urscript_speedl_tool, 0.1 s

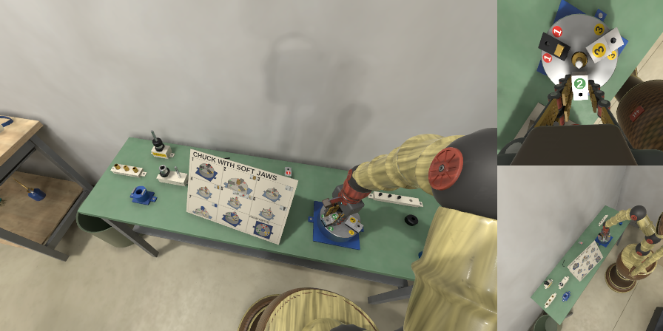R 325 812 346, 0 100 1, 32 1 -95, 30. Base. Camera 922, 0 81 59, 100 0 0

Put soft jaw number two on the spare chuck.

speedl(in_tool([0.000, 0.000, 0.000, 0.00, 0.00, 0.00]), a=5)
rq_move(163)
set_base([0.000, 0.000, 0.00])
